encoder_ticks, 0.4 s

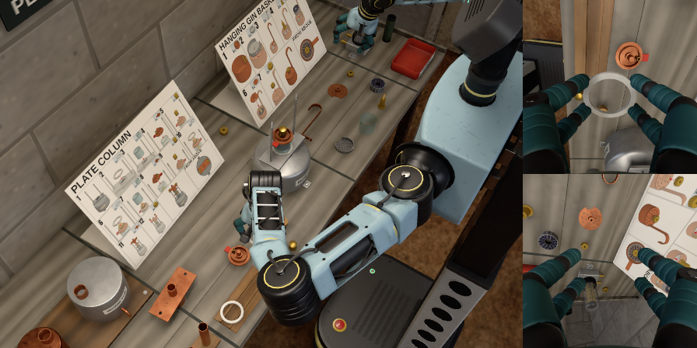R joints 48 77 -54 119 64 -79 21, 469 -351 244, 32 -9 -94, 90 34 27, 58, tips 19 -37 131, 19 37 131, -19 37 131, -19 -37 131. L joints 78 78 -104 128 67 -69 -118, 359 287 150, 7 1 -100, 99 12 7, 40, tips 19 28 131, 19 -29 131, -19 -29 131, -19 28 131. Torso joints 774. Base. Camera -19 843 1358, 32 -48 -82, -83 -56 0
2594,2928,1437,3401,2777,1151,2290,58,19,-37,131,19,37,131,-19,37,131,-19,-37,131,2934,2935,859,3504,2811,1260,701,40,19,28,131,19,-29,131,-19,-29,131,-19,28,131,774,0,0,2048

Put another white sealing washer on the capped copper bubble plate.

2593,2929,1436,3402,2777,1153,2290,58,19,-37,131,19,37,131,-19,37,131,-19,-37,131,3040,2761,978,3520,2944,1115,955,25,19,20,129,19,-17,128,-19,-16,128,-19,16,128,774,0,0,2048
